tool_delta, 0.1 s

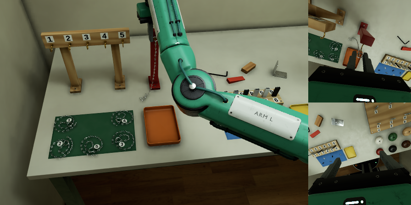R 695 445 749, 0 100 0, 100 0 -1, 110. L 6 519 763, 0 100 0, 96 0 27, 19. Camera 791, 0 75 66, 100 0 0

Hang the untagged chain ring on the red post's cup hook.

R500500500500500500500 L504505511500500500496
